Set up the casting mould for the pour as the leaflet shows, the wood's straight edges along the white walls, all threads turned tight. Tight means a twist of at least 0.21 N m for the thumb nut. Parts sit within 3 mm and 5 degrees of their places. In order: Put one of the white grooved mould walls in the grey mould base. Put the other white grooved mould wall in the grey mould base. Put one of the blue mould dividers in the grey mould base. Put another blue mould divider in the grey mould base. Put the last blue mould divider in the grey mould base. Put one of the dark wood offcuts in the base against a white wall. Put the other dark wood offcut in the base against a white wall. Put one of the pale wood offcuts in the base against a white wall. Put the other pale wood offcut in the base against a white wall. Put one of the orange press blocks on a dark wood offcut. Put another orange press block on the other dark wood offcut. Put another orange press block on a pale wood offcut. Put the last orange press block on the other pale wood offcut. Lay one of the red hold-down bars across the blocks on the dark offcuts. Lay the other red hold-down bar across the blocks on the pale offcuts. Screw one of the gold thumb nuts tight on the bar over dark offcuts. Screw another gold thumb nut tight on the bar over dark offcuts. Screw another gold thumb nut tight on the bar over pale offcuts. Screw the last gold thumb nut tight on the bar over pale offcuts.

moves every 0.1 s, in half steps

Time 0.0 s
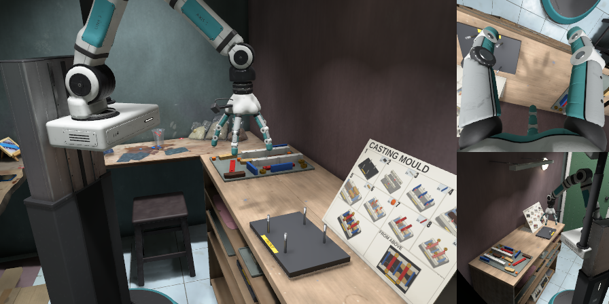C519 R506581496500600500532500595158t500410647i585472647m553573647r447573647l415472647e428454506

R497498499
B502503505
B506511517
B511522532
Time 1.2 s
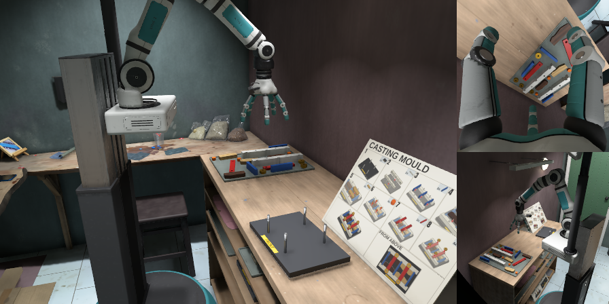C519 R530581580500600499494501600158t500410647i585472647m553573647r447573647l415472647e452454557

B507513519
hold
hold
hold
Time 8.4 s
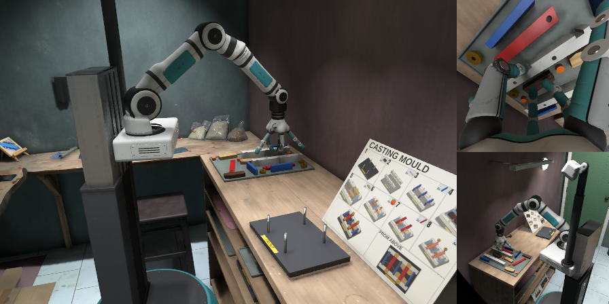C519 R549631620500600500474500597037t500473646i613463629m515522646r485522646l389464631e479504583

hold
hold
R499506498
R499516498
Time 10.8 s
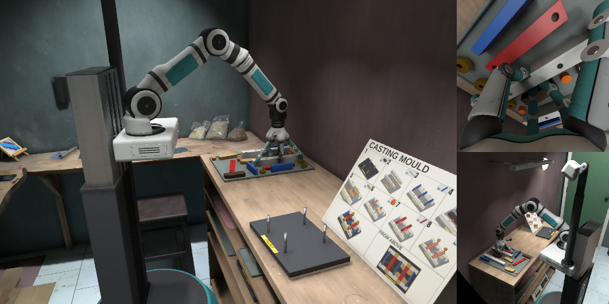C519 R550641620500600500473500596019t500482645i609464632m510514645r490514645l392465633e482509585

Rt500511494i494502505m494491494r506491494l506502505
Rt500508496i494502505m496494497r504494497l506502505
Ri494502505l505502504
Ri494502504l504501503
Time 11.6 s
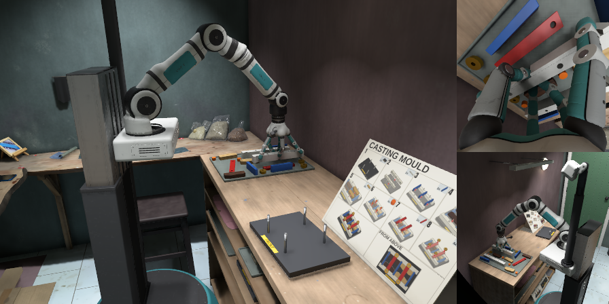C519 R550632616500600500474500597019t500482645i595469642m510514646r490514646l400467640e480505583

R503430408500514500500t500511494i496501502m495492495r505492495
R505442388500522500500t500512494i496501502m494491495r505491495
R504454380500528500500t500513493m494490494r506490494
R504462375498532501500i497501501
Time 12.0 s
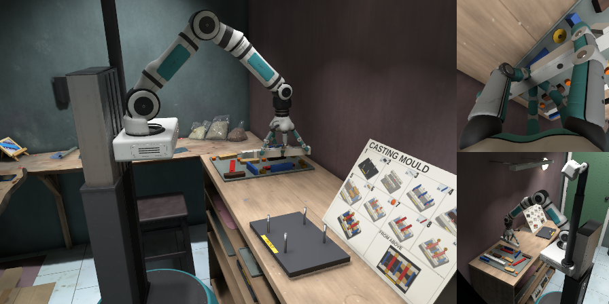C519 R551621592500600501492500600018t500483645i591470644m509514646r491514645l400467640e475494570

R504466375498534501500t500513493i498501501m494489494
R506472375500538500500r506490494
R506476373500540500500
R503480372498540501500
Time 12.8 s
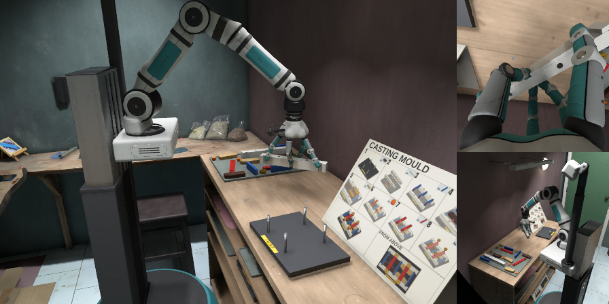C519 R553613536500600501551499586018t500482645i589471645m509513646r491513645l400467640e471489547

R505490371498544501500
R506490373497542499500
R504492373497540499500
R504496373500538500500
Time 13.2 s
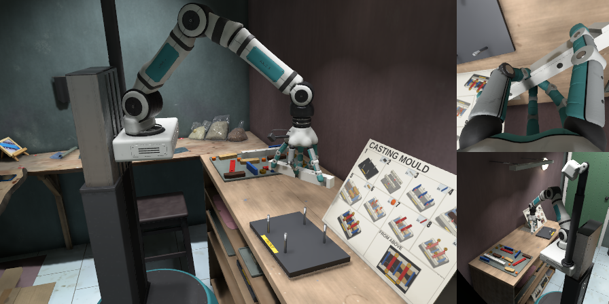C519 R554611508500600500576500565018t500482645i589471645m509513646r491513645l400467640e472492535

R504498373500538500500
R506500373498536501500t500514492m495489494r505490495
R504504375498532501500
R504510380499530498500
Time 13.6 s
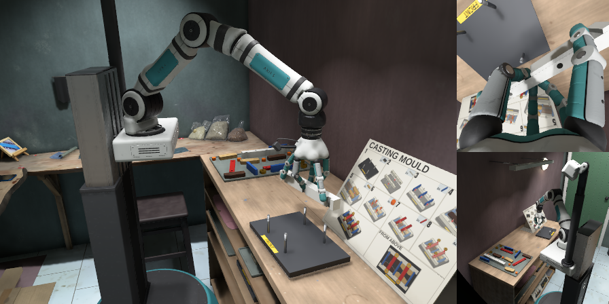C519 R555612483499600501589500546018t500482645i589471645m510513646r491513646l400467640e475499523

R505514388499526498500
R502524416497516499500
R501530449498508501500
R498518477
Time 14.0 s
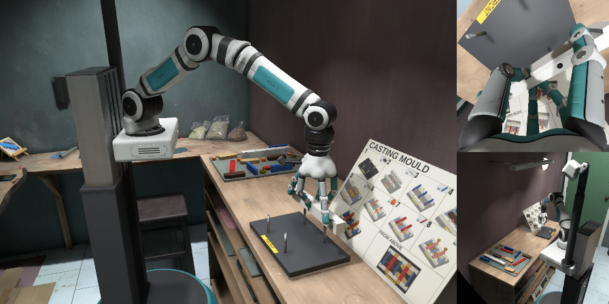C519 R555618464500600501594500533018t500482645i589471645m510513646r491513646l400467640e479509513

hold
hold
R499496503
hold
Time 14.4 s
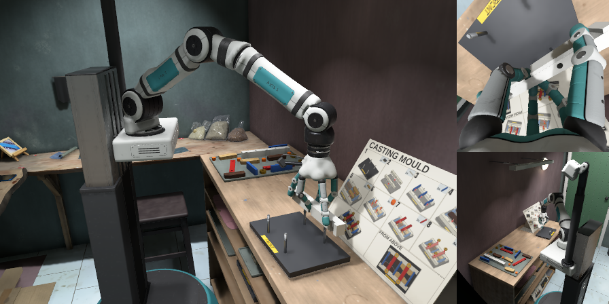C519 R555618463500600500594500533018t500482645i589471645m510513646r491513646l400467640e479509512

R499498503
R503496508498500501500
R506494511496500501500r504489494
hold
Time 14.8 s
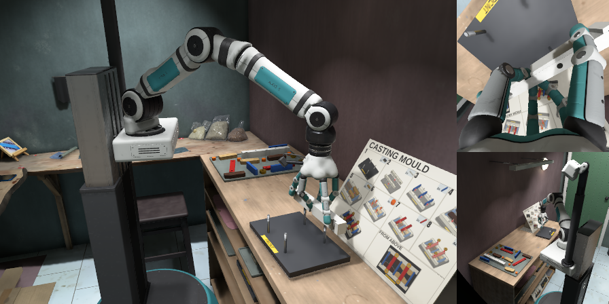C519 R556618464499600499594501533018t500482645i589471645m510513646r490513646l400467640e479509513

R499496504
hold
hold
hold
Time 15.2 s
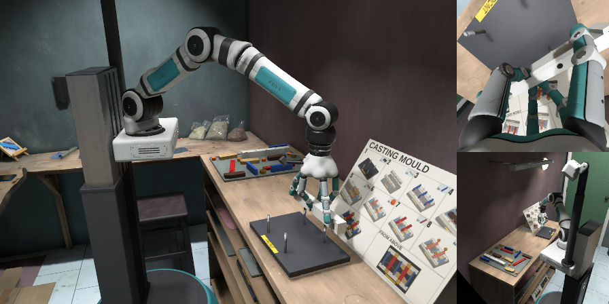C519 R557618464499600499594501533018t500482645i589471645m509513646r490513646l400467640e480509513

hold
R497498503
hold
hold
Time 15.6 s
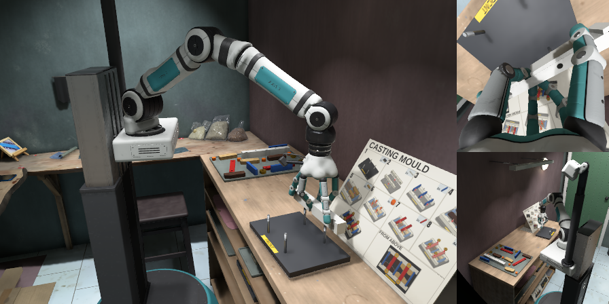C519 R556618465499600499594501533018t500482645i589471645m509513646r490513646l400467640e480509513

R499496503
hold
hold
hold
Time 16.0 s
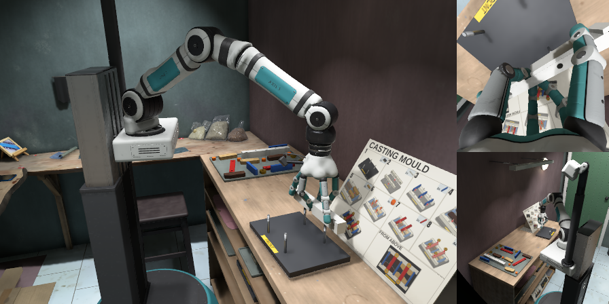C519 R557618465499600499594501533018t500482645i589471645m509513646r490513646l400467640e480509514

R498498501499500503500
R497502499
R498504501
R498504501
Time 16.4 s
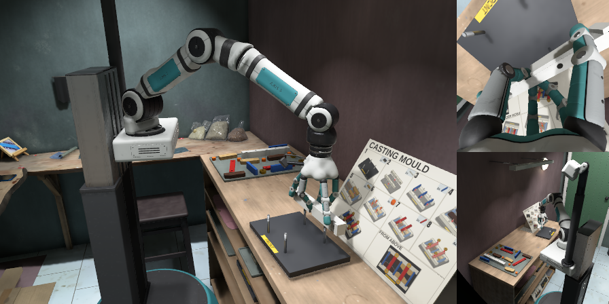C519 R556620465498600498594503533018t500482645i589471645m509513646r490513646l400467640e480510513

R496506501
R496506501
R498506501
R499506503
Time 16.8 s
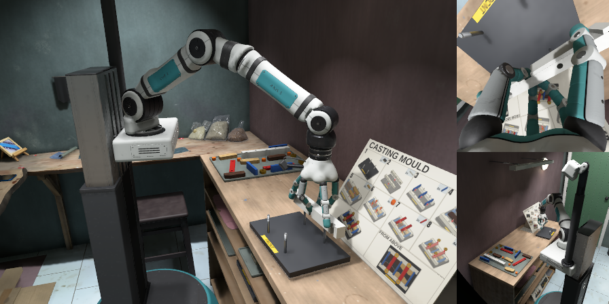C519 R556622465498600498594503533018t500482645i589471645m509513646r490513646l400467640e481511513

R499506503
R498504501
R498500501
hold
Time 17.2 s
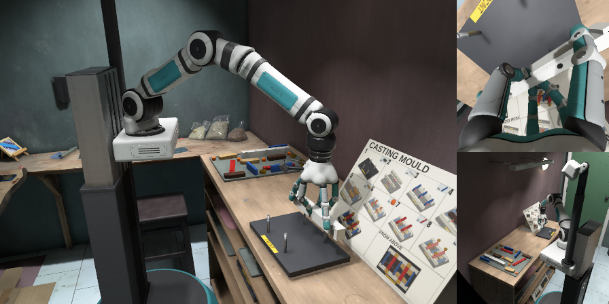C519 R556623465498600498594503533018t500482645i589471645m509513646r490513646l400467640e481512513

hold
R496512501500498500500
R496530501
R498536501
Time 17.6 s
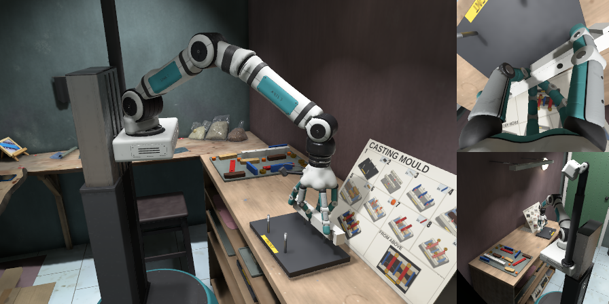C519 R556628465498600498594503534018t500482645i589471645m509513646r490513646l400467640e482513512

R498534501
R498534501
R498532501
R497522503t500515491m496489494
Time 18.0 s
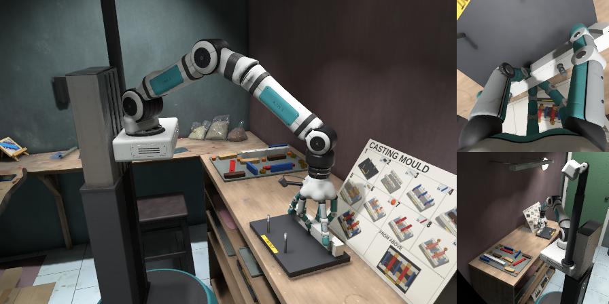C519 R556636465498600498594503534018t500482645i589471645m509513646r490513646l400467640e484518511

R499508503
R498500501
R498498501
hold
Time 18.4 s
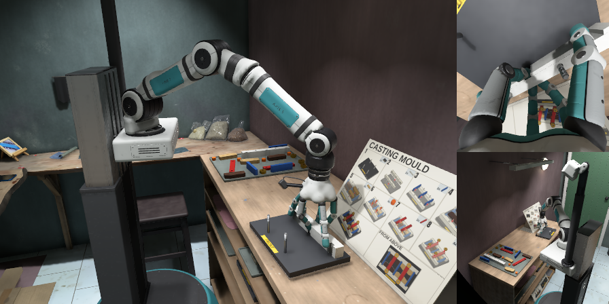C519 R556636465498600498594503534018t500482645i589471645m509513646r490513646l400467640e484519511

hold
R498500501t500508496m498494497r502495497
Rt500500501m500499500r500499500
Rt500499500m500501500r500501500
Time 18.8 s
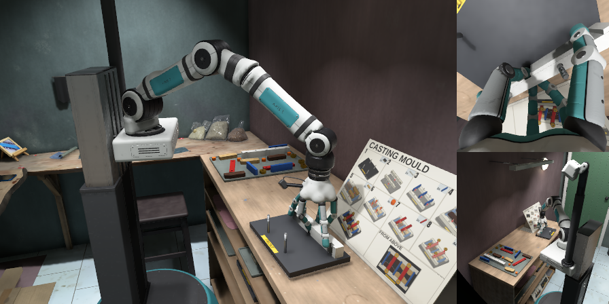C519 R556636465498600498594503534020t500481646i589471645m510514646r490514646l400467640e484519511

Rm501501500r499501500
Rt500499499
Rm501501500r499501500
Rt500495500i502500499m504504500r496504500l499500499
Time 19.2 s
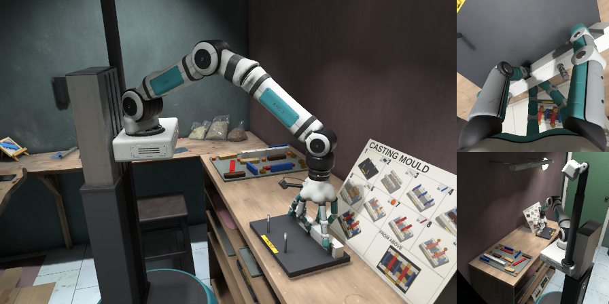C519 R556636465498600498594503534022t500480645i589471645m511515646r489515646l400467640e484519511

Rt500492501i512496493m505506500r495506500l494498495
Rt500490501i516495490l495498496
Ri515495490r498503501l488496490
Rt500500501i512496491
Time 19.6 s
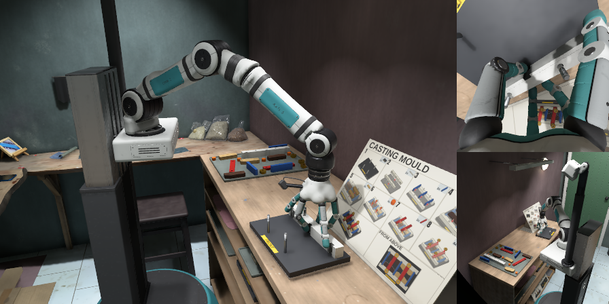C519 R556637465498600498594503534037t500471646i603467637m515520646r485520646l397466638e484519511

R499496503t500503501i508497493l492498493
Ri506498495l493498494
R498496501l496499496
R498480501
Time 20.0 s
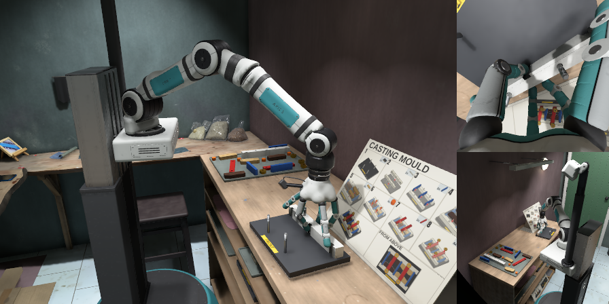C519 R556636465498600498594503534036t500474647i612464629m515521646r485521647l390464632e484519511

R498450501l496499496
R494434525l496499496
R490438567l496499496
R488454602500504500500t500499500m501501501r499501500l496499496
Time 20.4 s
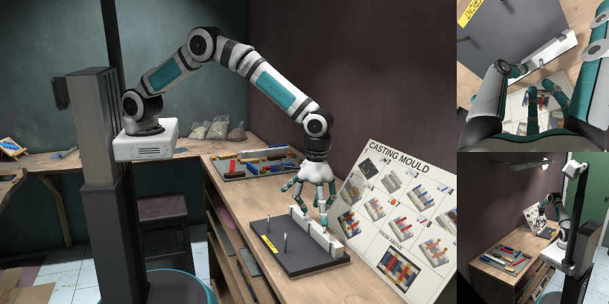C519 R556624474498600498594502533036t500474647i613464629m515521646r485521647l391465632e481509516

R485470620500512500500
R485482624502520499500l496499496
R484488627502526499500
R484492627503530501500
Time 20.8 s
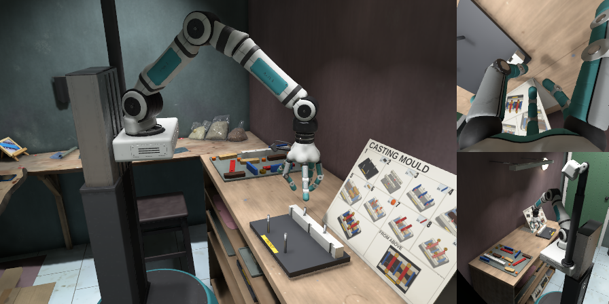C519 R553620498498600498598502520038t500473647i613464629m516522647r484521647l390465632e477498529

R484494627503534501500
R486496626502536499500
R486498626502538499500
R484498627502540499500
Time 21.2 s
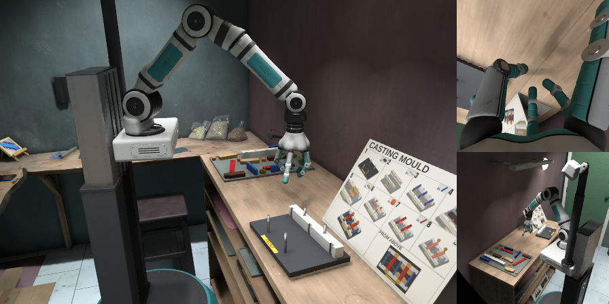C519 R550620530498600499599502489038t500473647i613464629m516522647r484522647l390465632e474492541

R483500625502540499500
R485500624502540499500
R485502624502542499500
R486502626502544499500
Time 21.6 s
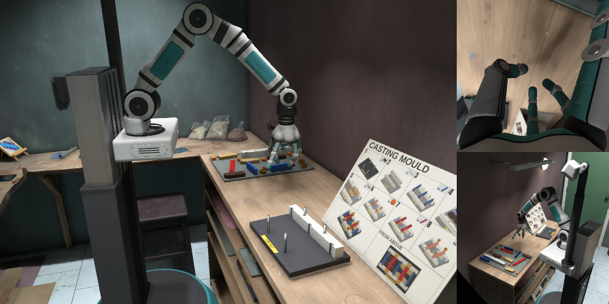C519 R548620555499600499593501462038t500473647i613464629m516522647r484522647l390465632e472490553

R484502627502544499500
R485504624502542499500
R484506622502542499500
R485506624502542499500
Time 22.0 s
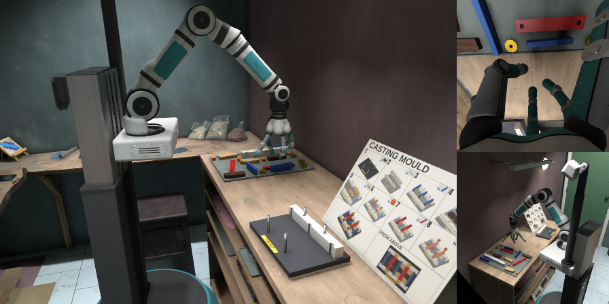C519 R545622583499600499575500434038t500473647i613464629m516522647r484522647l390465632e472491565

R485506624502542499500
R485508624502540499500
R484510622502538499500
R484512622502536499500
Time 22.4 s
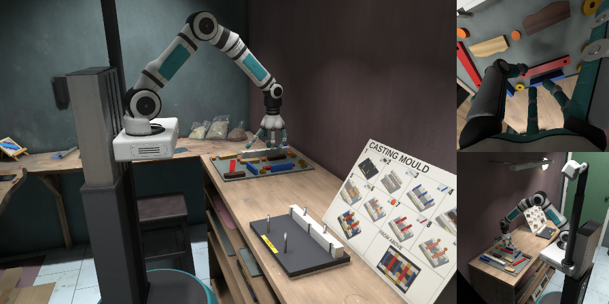C519 R542624614499600499549500413038t500473647i613464629m516522647r484522647l390465632e472495578

R484514622502534499500
R484518621502530499500
R486524615502528499500
R487528596502522499500
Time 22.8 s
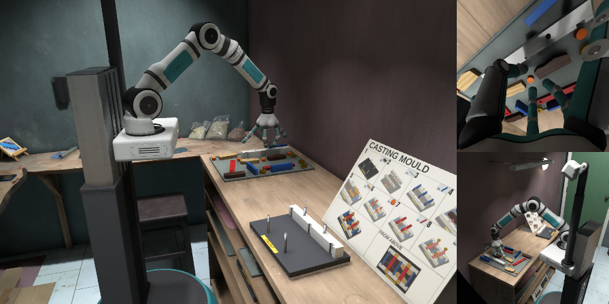C519 R540629641500600499528499404038t500473647i613464629m516522647r484522647l390465632e474503592

R491534565
R495528534502504499500
R498512511
hold
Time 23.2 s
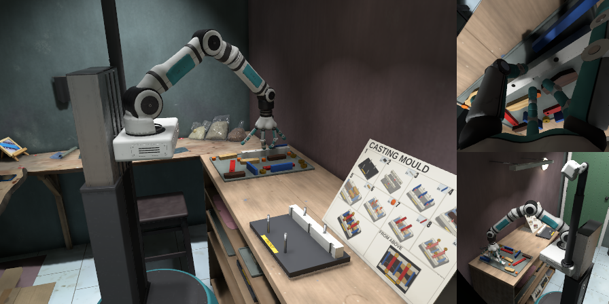C519 R539634648500600499524500403038t500473647i613464629m516522647r484522647l390465632e475510597

hold
hold
hold
R499498496
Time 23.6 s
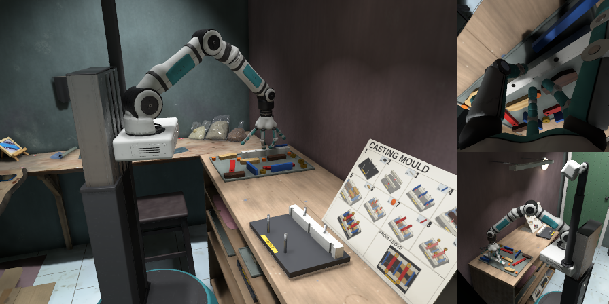C519 R539634648500600500525500403038t500473647i613464629m516522647r484522647l390465632e475510597

R498498494
hold
hold
hold
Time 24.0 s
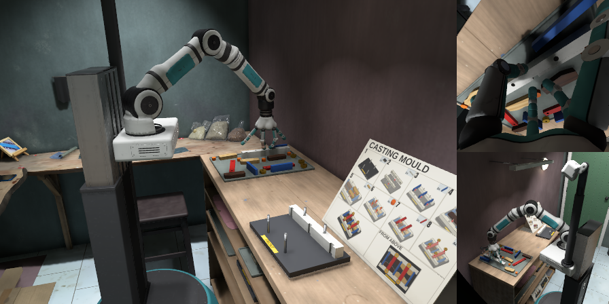C519 R539634647500600500525500403038t500473647i613464629m516522647r484522647l390465632e475509597

R499502498
R501508497
R499516496
R499518496
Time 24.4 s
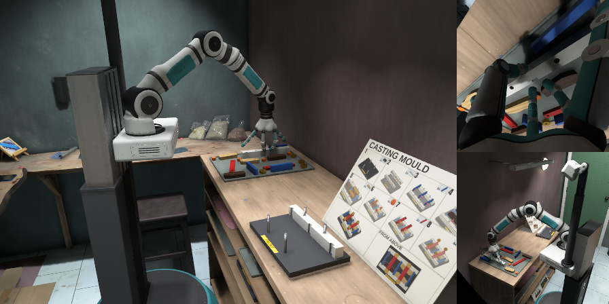C519 R539637647500600500525500403038t500473647i613464629m516522647r484522647l390465632e476511598

R497520499
R499518498
R499512498
hold
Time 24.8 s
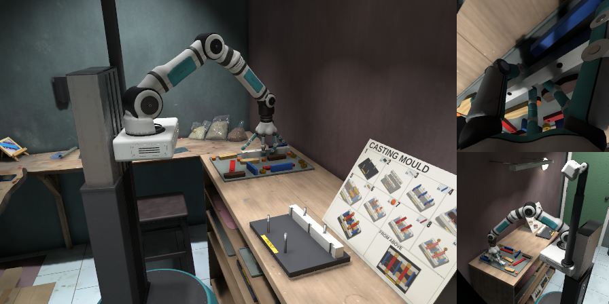C519 R539641647500600500525500403038t500473647i613464629m516522647r484522647l390465632e477513599

hold
Rt500503500m498498500r502498500l497499497
Rt500506500m496495500r504496500
hold
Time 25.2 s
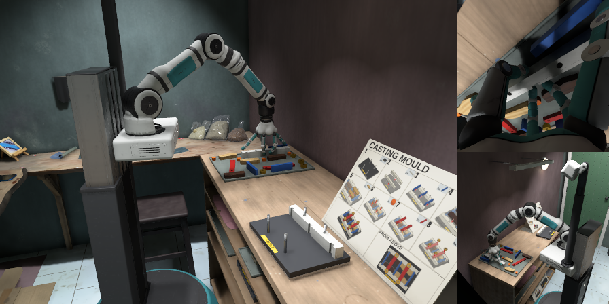C519 R539641647500600500525500403034t500476647i613464629m515520647r485520647l390465632e477513599

Rt500506500m496495500r503495500
Rt500501499m496495499r503495499
Rt500502499m499498499r501499499
Rt500508496i498500501m496494496r504495497l498499498
